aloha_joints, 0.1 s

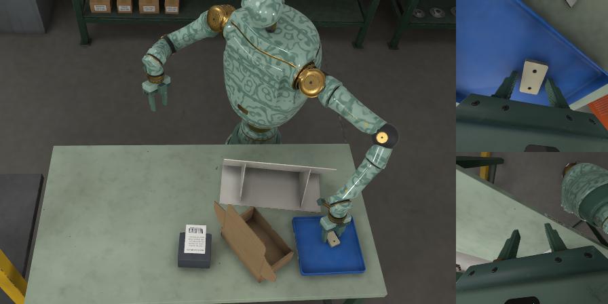R joints 29 42 -18 125 114 -138 7, 405 -242 199, 15 23 -96, -99 1 -15, 51. L joints 47 94 -95 97 79 -41 98, 250 605 18, 7 17 -98, -93 37 0, 58. Torso joints 371. Base. Camera 1196 790 1699, -45 -36 -81, -70 71 7
[0.829, 1.633, -1.650, 1.686, 1.373, -0.722, 1.716, 0.53, 0.513, 0.730, -0.317, 2.179, 1.996, -2.409, 0.129, 0.46, 0.371, 0.000, 0.000, 0.000]

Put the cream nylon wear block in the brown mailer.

[0.829, 1.630, -1.649, 1.683, 1.376, -0.725, 1.723, 0.16, 0.514, 0.730, -0.318, 2.179, 1.996, -2.409, 0.129, 0.46, 0.371, 0.000, 0.000, 0.000]
